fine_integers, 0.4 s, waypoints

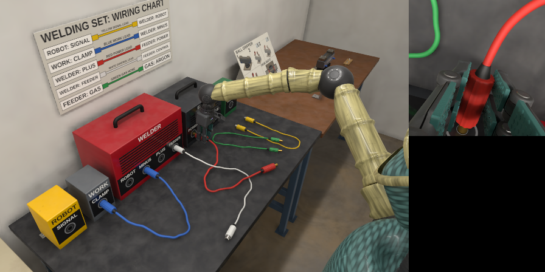R 892 -355 68, 11 1 -99, -7 100 0, 26. Base. Camera 147 524 932, 52 -61 -60, -76 -64 0
89237,-35495,6834,-1090,30274,62,2574,0,0,0

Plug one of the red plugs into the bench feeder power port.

89574,-35493,6881,-999,30242,37,37,21,1,-4
